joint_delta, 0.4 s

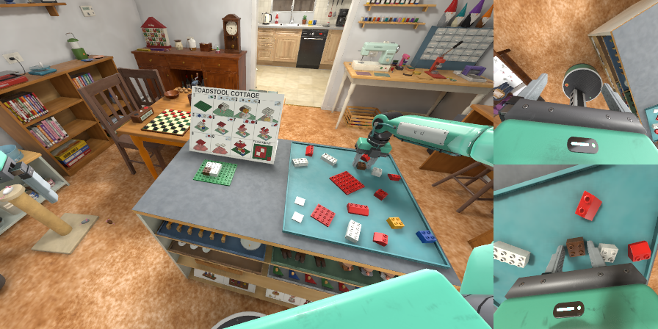R joints 102 69 -122 72 -79 71 29, 585 -638 24, 1 0 -100, -48 -88 -1, 46. L joints 110 77 -86 124 107 -107 73, 416 378 265, -1 0 -100, 39 -92 0, 110. Torso joints 625. Base. Camera 135 -19 561, 71 -16 -68, -22 -98 0

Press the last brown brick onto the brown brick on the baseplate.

R499498501498501501499455 B500500500
